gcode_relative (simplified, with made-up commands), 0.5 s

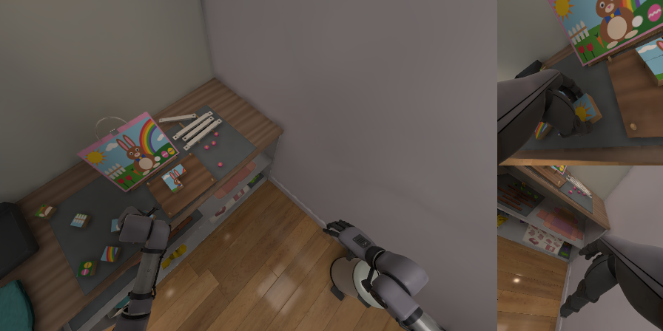R 260 -329 96, 0 0 -100, 86 52 0, 96, tips 15 -12 123, 26 105 124, 5 106 125, -16 106 122, -40 102 103. L 341 421 74, 0 0 -100, -45 -90 0, 46, tips 15 -15 124, 23 -76 125, 5 -76 125, -11 -40 63, -27 -38 57. Base. Head 1 64. Camera 221 1 832, 43 1 -90, 2 -100 0

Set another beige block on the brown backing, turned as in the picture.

T2 G91 G1 X42.7 Y4.4 Z6.9 A-0.1 B-0.4 C-35.4 S31.2
T2 M100 (index) 0.0 0.9 -0.1
T2 M100 (ring) -0.1 -1.1 -4.5
T2 M100 (little) -0.1 0.0 -1.6
